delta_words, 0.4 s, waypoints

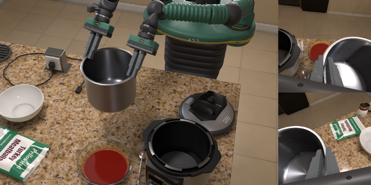R -199 942 1166, -35 71 -61, -87 -1 50, 10. L -23 942 1054, -35 69 -63, -87 0 49, 9. Base. Camera 1333, 0 70 71, 100 0 0

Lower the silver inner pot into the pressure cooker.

R right 98 up 33 near 105 tipnear 2 ccw 3 close 10 L right 108 up 32 near 87 ccw 3 close 9 B500500500
